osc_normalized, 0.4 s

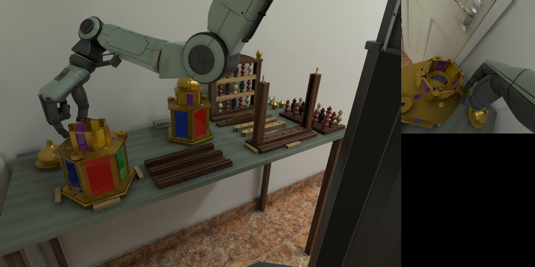R 632 -62 154, 1 1 -100, 54 84 2, 10, tips 19 35 149, 22 74 150, 8 54 84, -13 50 75. Base. Camera 201 469 423, 14 -89 -43, -99 -15 -1

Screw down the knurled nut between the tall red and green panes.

[0.000, 0.000, 0.000, 0.000, 0.000, 0.000, 0.75, -0.060, -0.015, -0.001, 0.050, 0.020, 0.000, 0.000, 0.000, 0.000, 0.000, 0.000, 0.000, 0.000, 0.000, 0.000]
